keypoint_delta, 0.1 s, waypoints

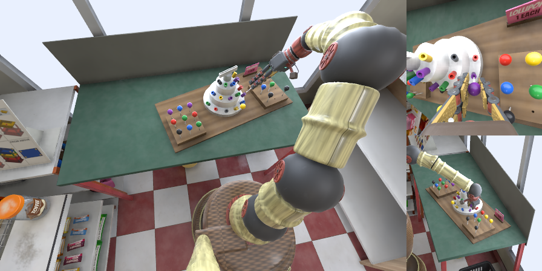R 261 595 607, -52 85 5, 79 46 39, 21. Camera 722, 0 88 47, 100 0 0

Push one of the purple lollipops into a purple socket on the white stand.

R499502500507504503495496497
